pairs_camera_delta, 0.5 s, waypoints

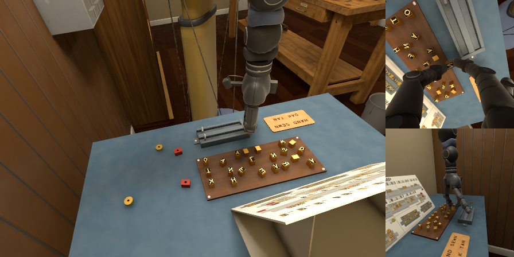R 176 -10 626, 10 73 67, 31 -67 68, 64, tips 0 -16 176, 15 16 179, -15 125 157. Base. Camera 528, -10 -73 -68

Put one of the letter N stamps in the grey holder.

position x=-20 y=-15 z=+50 rotation rx=+0.5 ry=+1.1 rz=+1.0 grip=-15 thumb thumb_x=+0 thumb_y=+7 thumb_z=-3 index index_x=+0 index_y=-12 index_z=-5 middle middle_x=+0 middle_y=+1 middle_z=-1 | base forward=+0 left=+0 turn_left=+0.0
